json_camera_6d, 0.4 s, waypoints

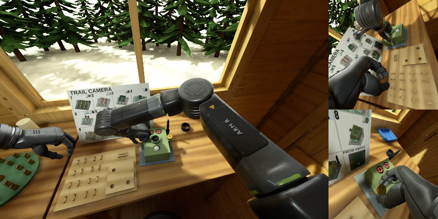R -117 152 562, -1 77 64, 84 -34 42, 26, tips 16 26 124, 24 67 125, 6 67 125, -10 43 56, -22 42 51. L -364 160 412, -2 76 65, -73 43 -53, 13, tips 15 -33 125, 24 -61 126, 7 -61 126, -10 -41 66, -22 -39 59. Base. Camera 564, 1 -76 -65
{"right": {"position": [-0.117, 0.152, 0.562], "rotation": [-0.545, -0.542, 0.640, 0.838, -0.345, 0.422], "gripper": 0.026, "thumb": [0.016, 0.026, 0.124], "index": [0.024, 0.067, 0.125], "middle": [0.006, 0.067, 0.125], "ring": [-0.010, 0.043, 0.056], "little": [-0.022, 0.042, 0.051]}, "left": {"position": [-0.364, 0.160, 0.412], "rotation": [0.682, 0.481, -0.550, -0.731, 0.433, -0.528], "gripper": 0.013, "thumb": [0.015, -0.033, 0.125], "index": [0.024, -0.061, 0.126], "middle": [0.007, -0.061, 0.126], "ring": [-0.010, -0.041, 0.066], "little": [-0.022, -0.039, 0.059]}, "base": [0.000, 0.000, 0.000]}

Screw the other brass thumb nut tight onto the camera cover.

{"right": {"position": [-0.117, 0.150, 0.562], "rotation": [-0.998, -0.053, 0.046, 0.070, -0.645, 0.761], "gripper": 0.034, "thumb": [0.015, 0.022, 0.124], "index": [0.024, 0.071, 0.125], "middle": [0.006, 0.072, 0.125], "ring": [-0.010, 0.041, 0.062], "little": [-0.021, 0.039, 0.058]}, "left": {"position": [-0.363, 0.159, 0.411], "rotation": [0.682, 0.482, -0.549, -0.731, 0.433, -0.528], "gripper": 0.012, "thumb": [0.015, -0.033, 0.125], "index": [0.024, -0.061, 0.126], "middle": [0.007, -0.061, 0.126], "ring": [-0.010, -0.041, 0.066], "little": [-0.021, -0.039, 0.059]}, "base": [0.000, 0.000, 0.000]}
